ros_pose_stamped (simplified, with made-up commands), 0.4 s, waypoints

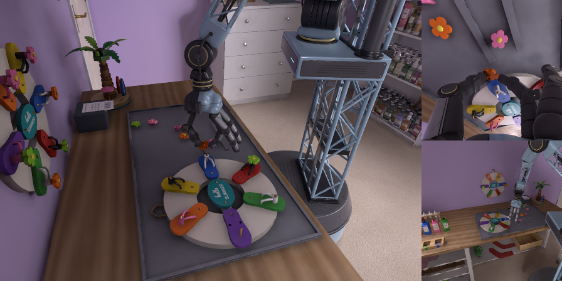R 477 425 69, -4 13 -99, -98 16 6, 24, tips 0 -24 175, 30 108 170, 0 23 178, -30 108 169. Camera 416 1153 579, 5 -82 -57, -100 -6 1
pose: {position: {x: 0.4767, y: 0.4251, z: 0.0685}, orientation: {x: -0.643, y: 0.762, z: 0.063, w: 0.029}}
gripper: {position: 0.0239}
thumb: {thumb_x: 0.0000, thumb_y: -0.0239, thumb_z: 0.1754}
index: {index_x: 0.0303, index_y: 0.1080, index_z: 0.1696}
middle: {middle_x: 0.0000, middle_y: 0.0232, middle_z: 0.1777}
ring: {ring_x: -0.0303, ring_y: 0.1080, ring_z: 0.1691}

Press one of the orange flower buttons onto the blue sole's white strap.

pose: {position: {x: 0.5002, y: 0.4186, z: 0.0682}, orientation: {x: -0.510, y: 0.851, z: -0.018, w: -0.127}}
gripper: {position: 0.0093}
thumb: {thumb_x: 0.0000, thumb_y: -0.0215, thumb_z: 0.1752}
index: {index_x: 0.0303, index_y: 0.1081, index_z: 0.1695}
middle: {middle_x: 0.0000, middle_y: 0.0193, middle_z: 0.1771}
ring: {ring_x: -0.0303, ring_y: 0.1076, ring_z: 0.1693}
